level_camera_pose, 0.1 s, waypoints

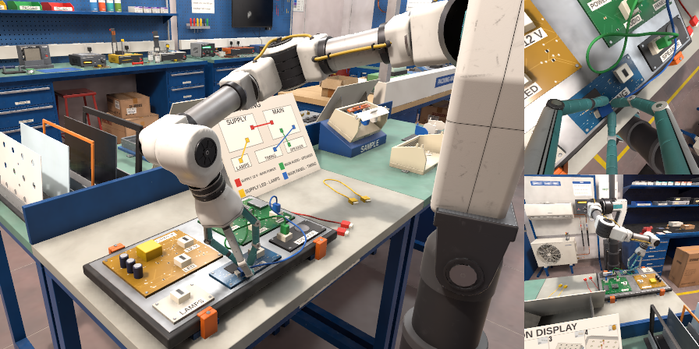R -18 465 689, 31 91 28, 92 -21 -34, 11, tips 0 -12 198, 4 3 197, -16 10 199. Base. Camera 1377, 1 37 93, 100 -2 0
R496616422531591528592479466011t500500500i500500500m500500500 B500500500

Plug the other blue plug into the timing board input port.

R495617421531591528591479466011t500501500i504502501m502497499
